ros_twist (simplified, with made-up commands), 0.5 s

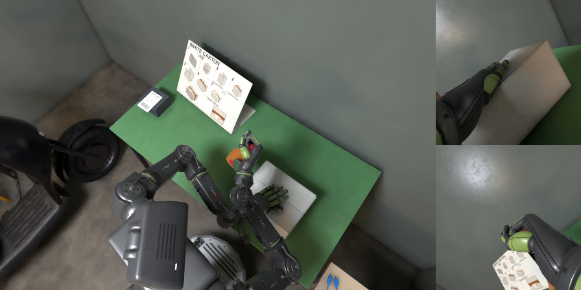R 477 143 400, 31 93 17, 93 -34 13, 0, tips 37 66 101, 21 42 64, 6 40 64, -10 37 61, -22 35 60. L 423 -61 77, 44 -13 -89, -85 26 -45, 29, tips 56 -104 75, 26 -143 97, 4 -154 102, -18 -145 97, -40 -124 84. Base. Camera 100 -214 1311, 27 37 -89, 72 -69 -7

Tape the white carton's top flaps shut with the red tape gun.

right_twist: {linear: {x: 0.011, y: -0.114, z: 0.071}, angular: {x: 0.39, y: 0.04, z: 0.02}}
right_gripper: {position: 0.000}
right_thumb: {thumb_x: -0.001, thumb_y: -0.003, thumb_z: 0.001}
right_index: {index_x: 0.000, index_y: 0.000, index_z: 0.000}
right_middle: {middle_x: 0.000, middle_y: 0.000, middle_z: 0.000}
right_ring: {ring_x: -0.001, ring_y: 0.000, ring_z: 0.000}
right_little: {little_x: 0.000, little_y: 0.000, little_z: 0.000}
left_twist: {linear: {x: 0.000, y: 0.000, z: 0.000}, angular: {x: 0.00, y: 0.00, z: 0.00}}
left_gripper: {position: 0.026}
left_thumb: {thumb_x: 0.004, thumb_y: 0.002, thumb_z: -0.001}
left_index: {index_x: 0.001, index_y: -0.001, index_z: 0.001}
left_middle: {middle_x: -0.001, middle_y: 0.002, middle_z: 0.003}
left_ring: {ring_x: -0.001, ring_y: -0.002, ring_z: -0.002}
left_little: {little_x: 0.000, little_y: 0.000, little_z: 0.000}
cmd_vel: {linear: {x: 0.000, y: 0.000}, angular: {z: 0.000}}
